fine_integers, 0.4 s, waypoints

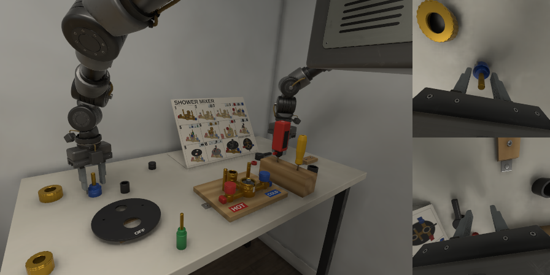R 567 -227 57, 0 0 -100, -97 -26 0, 40. L 556 525 41, 0 0 -100, 45 -89 0, 44. Base. Camera -144 478 386, 87 -41 -29, -42 -91 4
56731,-22668,5684,24909,-19131,-10,4025,55551,52481,4095,30546,7256,20,4358,0,0,0

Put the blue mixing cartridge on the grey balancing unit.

56708,-22681,5692,24907,-19132,-6,4025,55564,52421,3776,30571,7101,30,2258,-6,0,4
